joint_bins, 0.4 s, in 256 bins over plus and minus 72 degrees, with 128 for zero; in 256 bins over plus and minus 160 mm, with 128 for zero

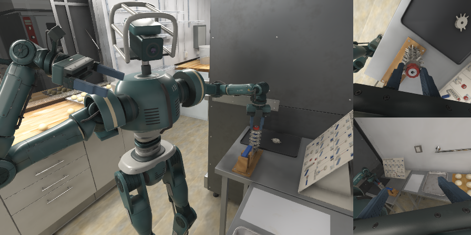R joints 43 78 42 134 -52 87 31, 230 -243 553, 67 64 -37, 67 -74 -8, 110. L joints -41 66 49 119 -103 103 134, 279 486 168, 1 0 -100, 83 56 0, 37. Torso joints 488. Base. Camera 721 -463 677, -68 60 -41, 68 73 -5

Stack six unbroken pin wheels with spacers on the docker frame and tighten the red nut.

128 128 128 128 128 128 128 255 129 127 127 129 127 129 150 85 128 128 128 128
